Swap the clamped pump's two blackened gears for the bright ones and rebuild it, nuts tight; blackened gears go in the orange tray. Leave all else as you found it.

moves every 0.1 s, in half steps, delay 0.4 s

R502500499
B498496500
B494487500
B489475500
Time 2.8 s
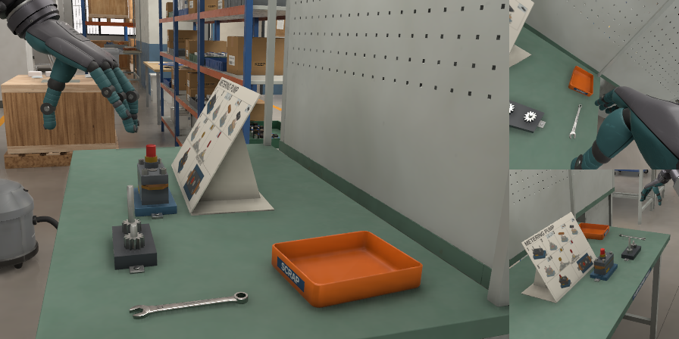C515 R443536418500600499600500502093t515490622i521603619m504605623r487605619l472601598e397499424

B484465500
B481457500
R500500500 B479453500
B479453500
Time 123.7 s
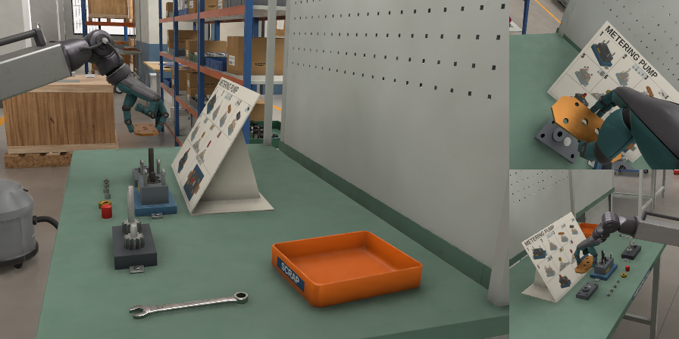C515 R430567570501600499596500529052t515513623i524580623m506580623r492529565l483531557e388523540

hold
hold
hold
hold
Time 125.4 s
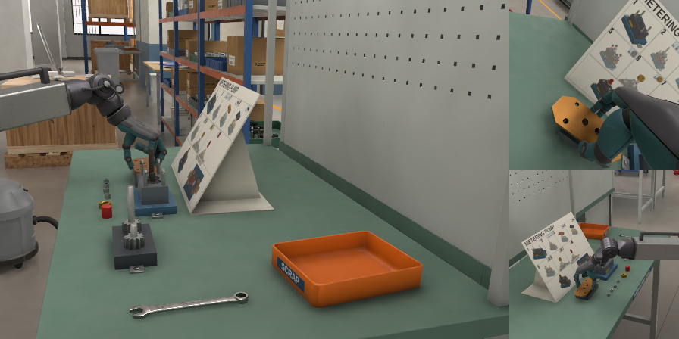C515 R428591574501600500596500529052t515513623i524580623m506580623r492529565l483531557e386544543

Rr500500499
Rt500499500i500501500r500500499
Rt500499500m500501500
Rt500495500i500504500m500504500r500500501
Rt501494500i500507500m500509500r500500504l499501504
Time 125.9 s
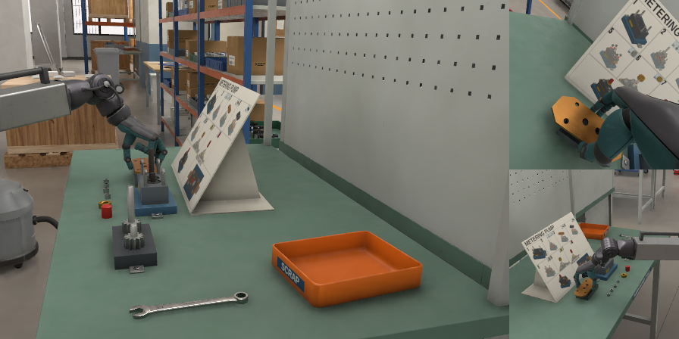C515 R428591574500600500596500529056t515511623i524582623m506582623r492528565l483531557e386544542

Rt501494500i500508500m500509500r499502509l499500506
Rm500505500l500500510
Rr499502508l500501507
Rt500500499l500501506
Rr500501503l500501502
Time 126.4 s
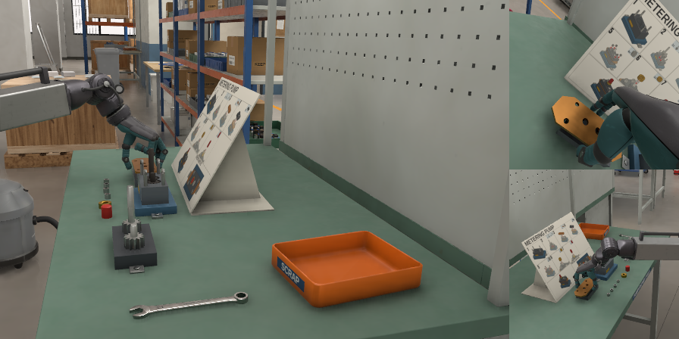C515 R428591574500600500596500529067t515506623i524587623m506588623r492528568l482532559e386544543

Rl500500502
Rl500500502
Rl500500503
hold
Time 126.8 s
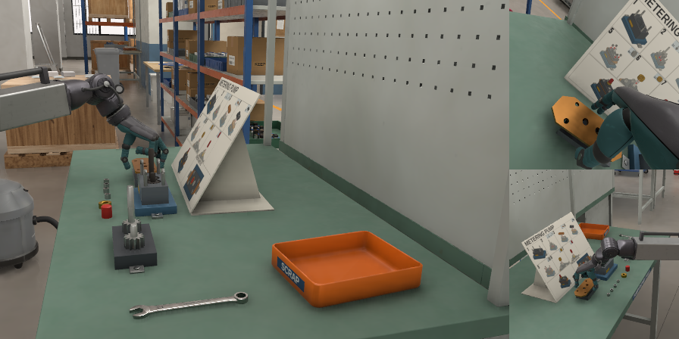C515 R428591574500600500596500529072t515504622i524591623m506591623r491531577l482532568e386544543

R502486499t500502500i500497500m500497500
R502464499t500506500i500493500m500493500
R502436496t500509500i500490500m500490500
R502408496t499510500i500489500m500489500
R507400486t499509500i500489500m500489500
R517404465i500489500m500489500
R527428439t500505500i500489500m500489500
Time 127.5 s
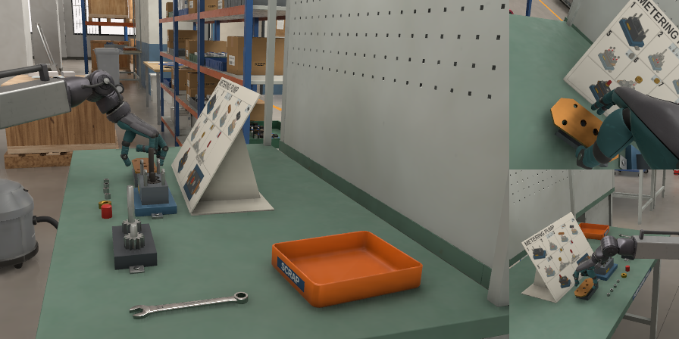C515 R428588574500600500596500529067t516506622i524588623m506589623r491532578l482532570e386542543

R536460413t500505500i500496500m500494500
R539486400t500507500i500496500m500495500
R536496395t500507500i500497500
R531500395t500499500i499500500m500499500
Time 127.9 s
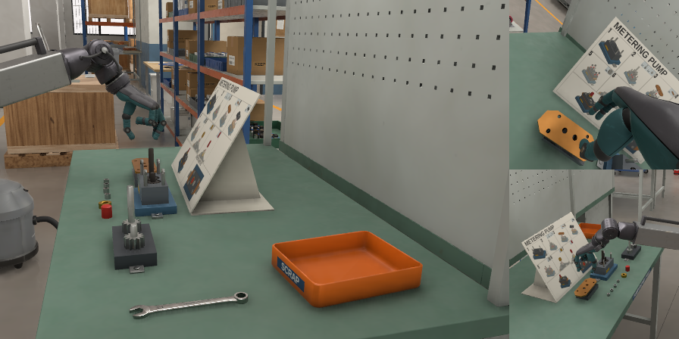C515 R429571572501600500596499529046t515516622i524576623m506577623r491532578l482532570e388525540

R528500395t501509498i499495499m500494498r500499498l501500499
R524504400t500501500i500499500m500499500r500500499l500500501
R519512410t500505500
R513526433t500505499i500499500m500498499r500500499l500500501
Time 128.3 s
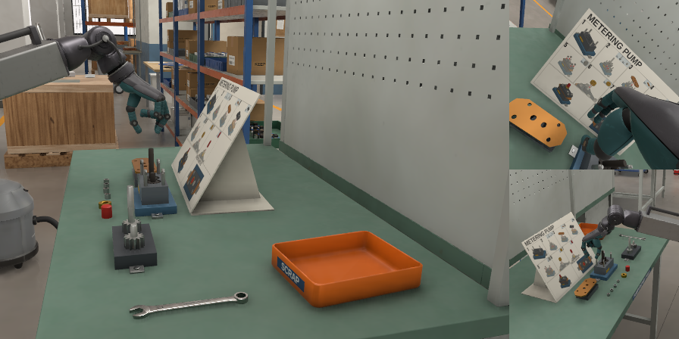C515 R436563551500600500596499529029t515524622i524567623m506567623r491532578l482532570e393521522

R507536467t502517495i499492499m500492497r500499496l501500497
R503538491t500500501i500501500m500501500r500499500l500501501
R502532499r500500501
R502522499l500501502
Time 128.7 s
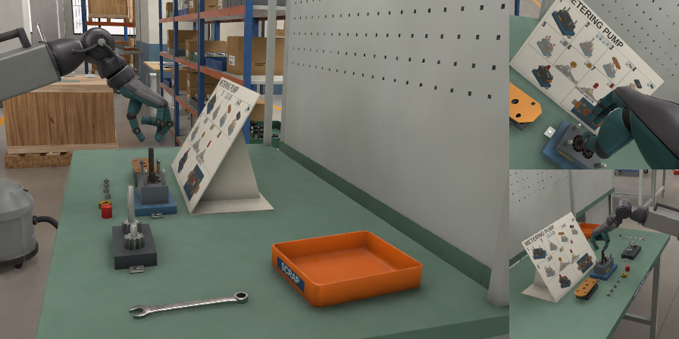C515 R441563532500600500596499529023t515527621i523565623m506564622r491531578l482532570e396522504

hold
Rt500499500
hold
hold
